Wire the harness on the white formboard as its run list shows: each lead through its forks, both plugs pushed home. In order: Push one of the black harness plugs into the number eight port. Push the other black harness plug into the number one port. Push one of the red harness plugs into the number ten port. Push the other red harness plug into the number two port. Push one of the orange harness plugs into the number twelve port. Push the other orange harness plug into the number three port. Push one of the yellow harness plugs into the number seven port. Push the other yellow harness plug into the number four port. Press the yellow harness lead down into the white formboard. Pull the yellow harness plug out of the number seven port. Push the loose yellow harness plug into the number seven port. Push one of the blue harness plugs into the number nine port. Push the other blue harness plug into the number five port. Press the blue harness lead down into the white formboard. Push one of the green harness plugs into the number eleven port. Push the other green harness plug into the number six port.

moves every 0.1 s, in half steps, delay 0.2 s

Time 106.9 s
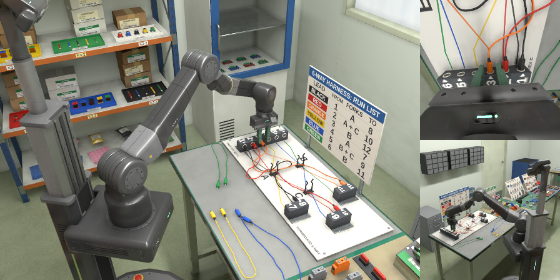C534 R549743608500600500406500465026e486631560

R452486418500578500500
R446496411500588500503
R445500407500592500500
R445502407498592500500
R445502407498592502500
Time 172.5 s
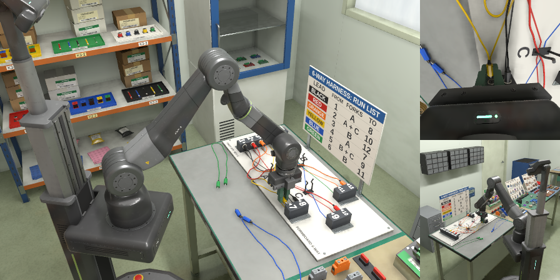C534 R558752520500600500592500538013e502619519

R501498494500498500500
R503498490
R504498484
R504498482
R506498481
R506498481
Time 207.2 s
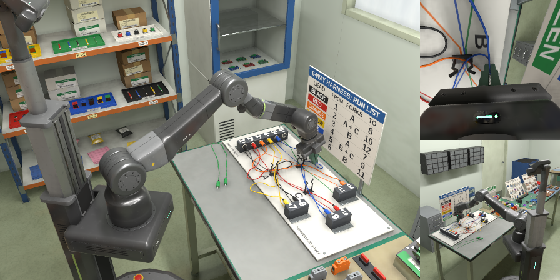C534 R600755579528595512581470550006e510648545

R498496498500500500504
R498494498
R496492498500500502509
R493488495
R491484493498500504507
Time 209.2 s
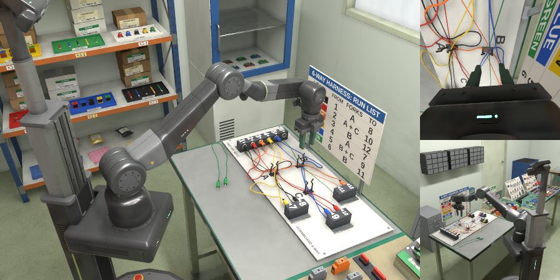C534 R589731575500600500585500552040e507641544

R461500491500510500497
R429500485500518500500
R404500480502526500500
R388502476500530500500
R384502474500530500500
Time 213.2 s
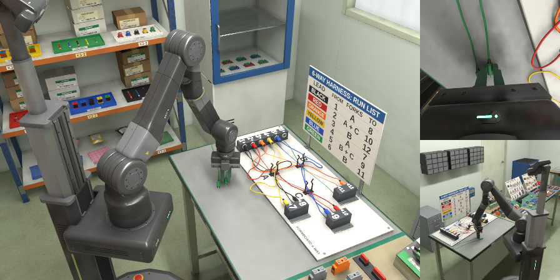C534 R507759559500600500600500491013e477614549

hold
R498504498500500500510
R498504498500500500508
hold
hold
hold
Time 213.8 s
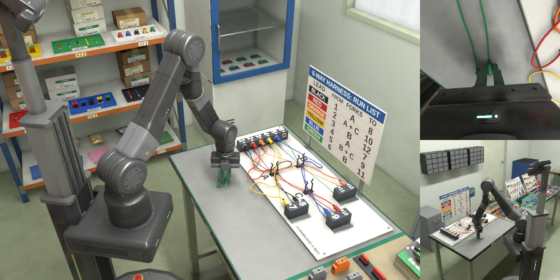C534 R507760559500600500600500491023e477614550

hold
hold
hold
R500502498
R500502498500498500479
R500502500
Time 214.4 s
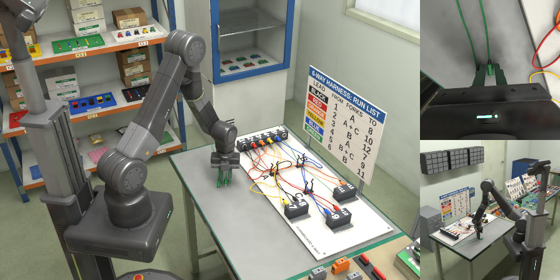C534 R507760559500600500600500491021e477614550

hold
hold
hold
hold
hold
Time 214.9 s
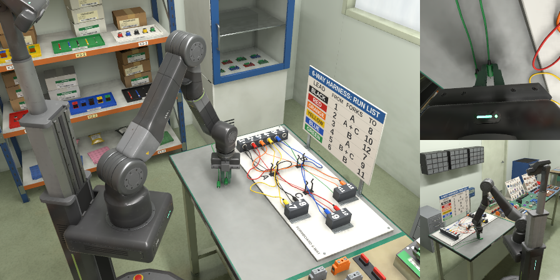C534 R507761559500600500600500492013e477615550

hold
R500478500500498500500
R503454504
R519432523500494500500
R537420545500488500500
R554422567500484500500
R567434577500480500500
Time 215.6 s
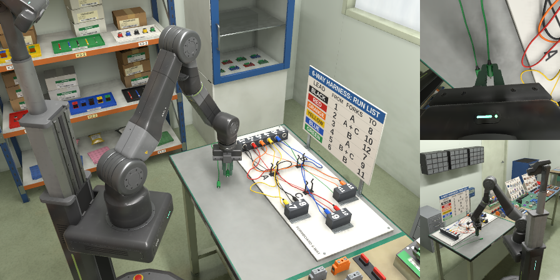C534 R512748564500600500600500497013e472608544

R584454573500478500500
R597470562500478500500
R610486554500480500500
R617496549500480498500
R619502545502478498500
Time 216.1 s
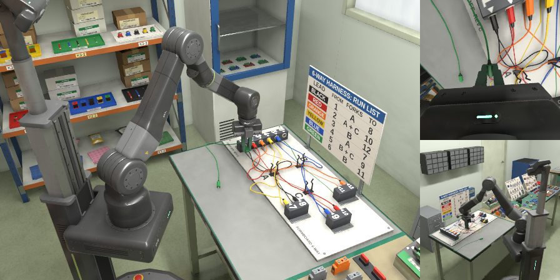C534 R535736583499600500599501516013e478614547

R620502543502478498500
R618500539500480498500
R615500530500482498500
R601502500502486498500
R583504464502492498500
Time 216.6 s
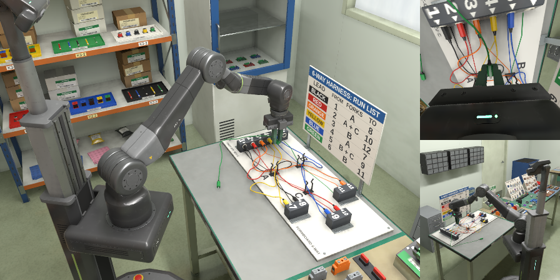C534 R568737594499600500594501535013e496636553

R564502439
R547502427
R538500422
R531502425
R521518440
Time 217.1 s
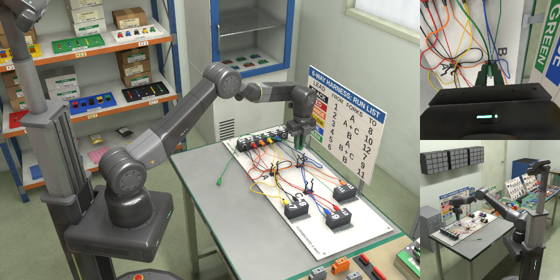C534 R585739579500600501592500538013e506642546

R513536457
R507550475
R503556488
R501548494
R498532496
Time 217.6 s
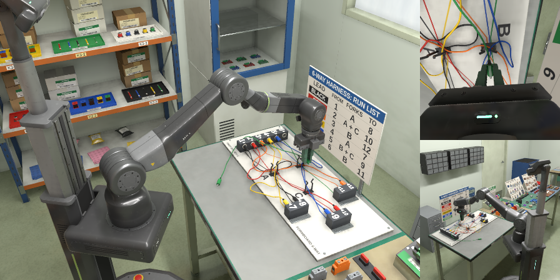C534 R589749569500600500592500538013e511647542

R498514496
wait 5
R498496500
hold
hold
hold
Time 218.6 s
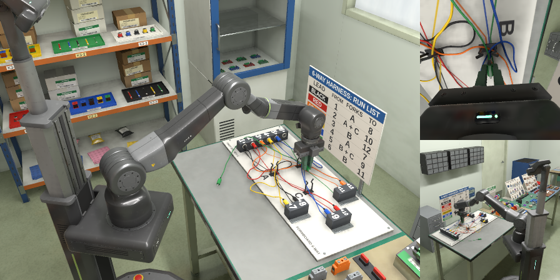C534 R589753568500600500592500538013e512649542

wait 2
R506498487
R515496474
R532494452
R544492437
R551494426
R549494425
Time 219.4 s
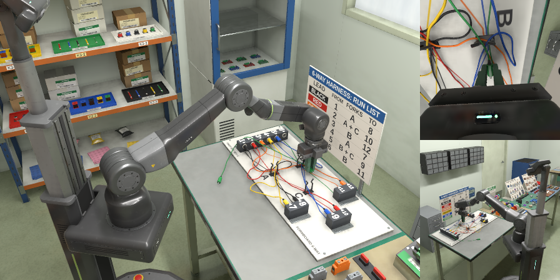C534 R594753561500600500592500538013e516652537

R539494430498500500500
R530494439
R520496454
R510498469
R502498486
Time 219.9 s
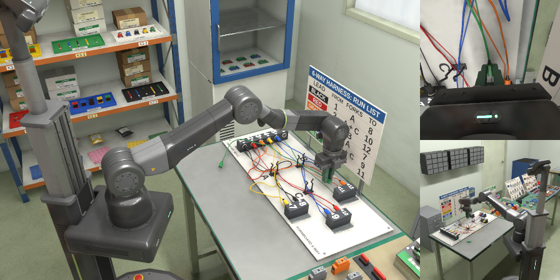C534 R606752543500600500592500538013e522657528

hold
hold
R498498498
hold
hold
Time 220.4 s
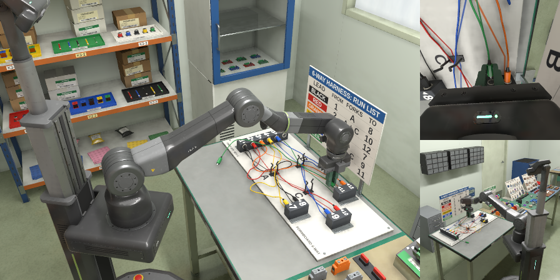C534 R607752541500600500592500538013e522657528

R501498494
R503498490
R506498485502498500500
R506498481
R505498478500500500500
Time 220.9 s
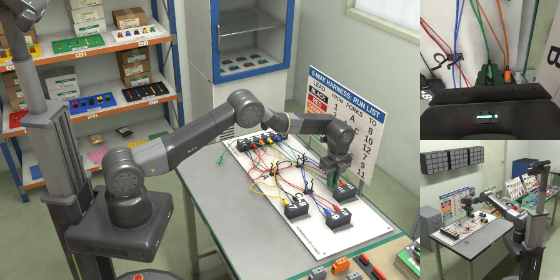C534 R608752539500600500592500539013e523658527

R507498479
R507498479
R509498479
R506498481
hold
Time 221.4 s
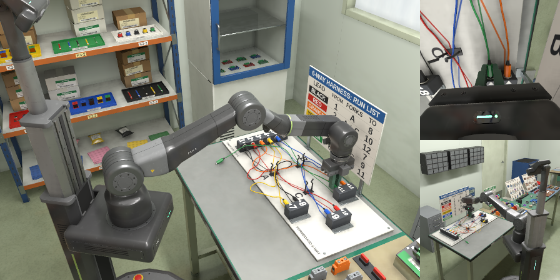C534 R609752536499600501592501539013e524659525

hold
R504498486
R503498490
R500498498
R498498502
hold
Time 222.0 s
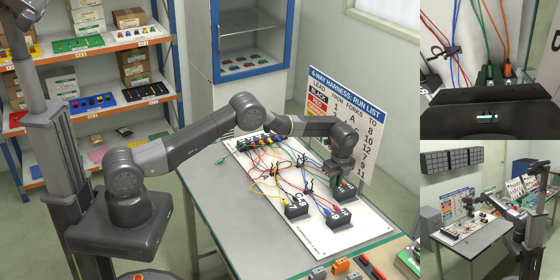C534 R609752536499600501592500539013e524659525

hold
hold
R498498498500500500513
hold
R498498500
hold
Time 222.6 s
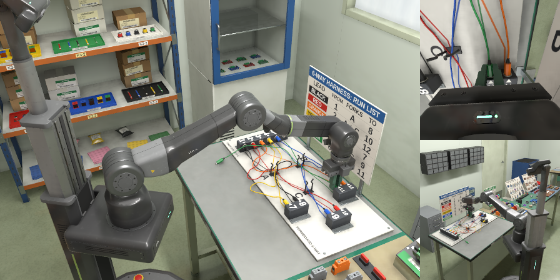C534 R609752536499600501592500539013e524659525

hold
hold
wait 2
R498480500
R496462502
R487438506500496498500
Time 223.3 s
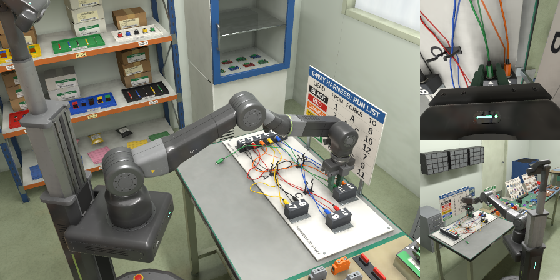C534 R609752536499600500592501539026e523658525

R470426514500492500500
R442434529500484500500
R417456540500476500500
R397474548500468500500
R391486549500462500500
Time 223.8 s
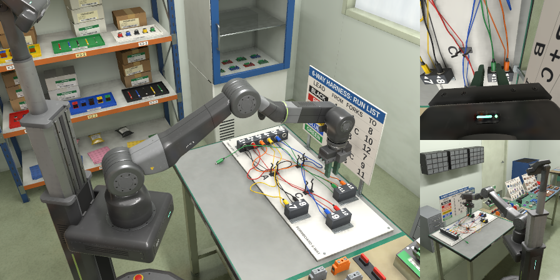C534 R600737541500600500588500547026e514639527

R402492544500448500500
R419494538500434502500
R436498530500422502500
R447502524500412502500
R451502522500408500500
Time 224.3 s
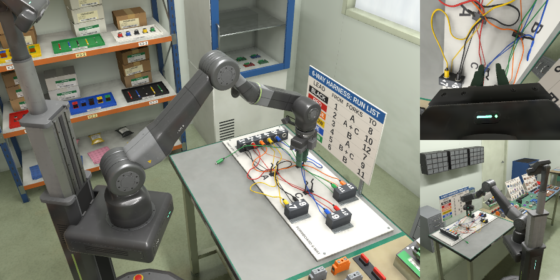C534 R576734553500600500556500583026e500623533

R451502522500408500500
R449500524500408500500
R449502524500408502500
R451500522500410502500
R451502522500410500503
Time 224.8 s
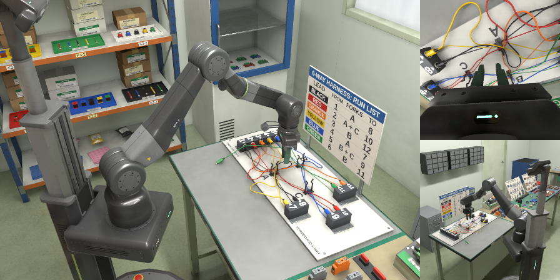C534 R563735560500600500474500597026e493618536

R451500522500408500500
R451500522500408500500
R451502522500408500500
R451502524500408500500
R451500524500408500500
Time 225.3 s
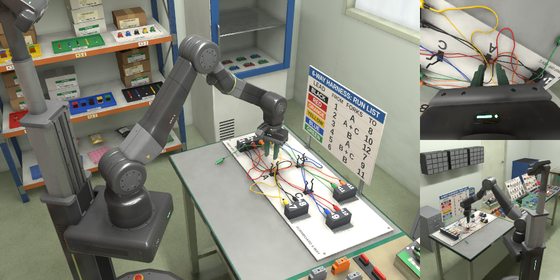C534 R550736566500600500410500544029e486614540

R451502522500408502500
R451502522500408502500
R451502522500408500500
R451500522502408500500
R451502522502408500500
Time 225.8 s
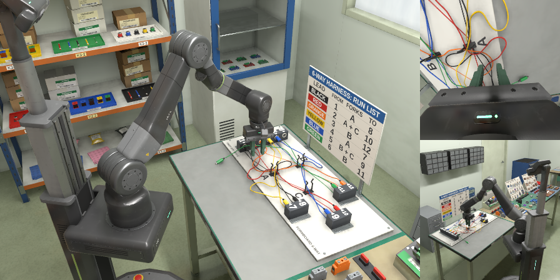C534 R537737573500600499408500461029e479611543

R451502522500408500500
R451502524500410500503
R451500524500410500500
R451502522500408500500
R451502522500408500500
